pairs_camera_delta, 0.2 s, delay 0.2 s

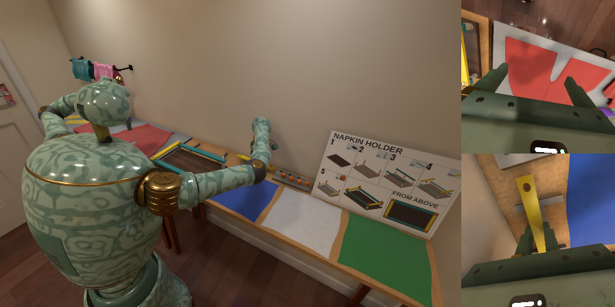R 144 44 1078, 0 82 58, -53 49 -69, 21. L -572 -147 1091, 0 82 57, -88 -26 38, 110. Base. Camera 687, 0 -82 -57

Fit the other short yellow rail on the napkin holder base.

R: position x=-29 y=-29 z=-64 rotation rx=+0.2 ry=+5.1 rz=+3.5 grip=-21 | L: position x=+0 y=+0 z=-1 rotation rx=+0.1 ry=+0.0 rz=+0.0 | base forward=+0 left=+0 turn_left=+0.0
